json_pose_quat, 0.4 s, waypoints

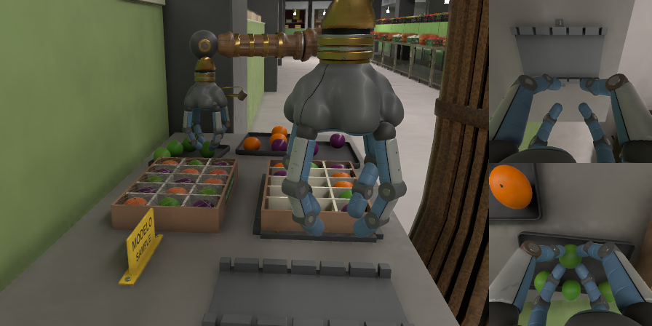R 626 -330 869, -1 0 -100, 95 31 -1, 35, tips 0 -28 179, 27 0 179, 0 27 179, -27 0 178. L 640 504 980, 0 0 -100, -92 -40 0, 55, tips 0 37 179, 37 0 179, 0 -37 178, -37 0 179. Camera 891 965 1195, -27 -92 -28, -96 28 0
{"right": {"position": [0.626, -0.330, 0.869], "rotation": [0.001, -0.587, -0.810, 0.003], "gripper": 0.035, "thumb": [0.000, -0.028, 0.179], "index": [0.027, 0.000, 0.179], "middle": [0.000, 0.027, 0.179], "ring": [-0.027, 0.000, 0.178]}, "left": {"position": [0.640, 0.504, 0.980], "rotation": [0.001, 0.836, -0.548, -0.002], "gripper": 0.055, "thumb": [0.000, 0.037, 0.179], "index": [0.037, 0.000, 0.179], "middle": [0.000, -0.037, 0.178], "ring": [-0.037, 0.000, 0.179]}}

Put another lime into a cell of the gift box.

{"right": {"position": [0.626, -0.331, 0.876], "gripper": 0.019, "thumb": [0.000, -0.023, 0.176], "index": [0.019, 0.000, 0.175], "middle": [0.001, 0.019, 0.175], "ring": [-0.019, 0.000, 0.175]}, "left": {"thumb": [0.000, 0.038, 0.179]}}
